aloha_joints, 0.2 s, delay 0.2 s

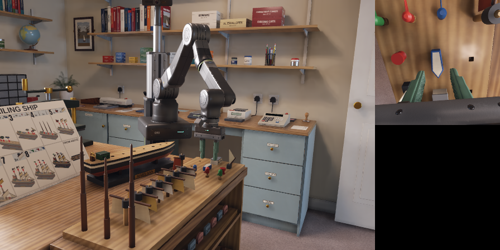R joints -9 60 67 0 53 54, 669 29 68, 0 0 -100, -70 -71 0, 42. Torso joints 488. Base. Camera 1761 -411 403, -94 30 -18, 30 95 3
[-0.154, 1.041, 1.173, 0.003, 0.924, 0.934, 0.38, 0.488, 0.000, 0.000, 0.000]

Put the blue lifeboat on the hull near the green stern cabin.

[-0.155, 1.094, 1.173, 0.003, 0.873, 0.926, 0.38, 0.488, 0.000, 0.000, 0.000]
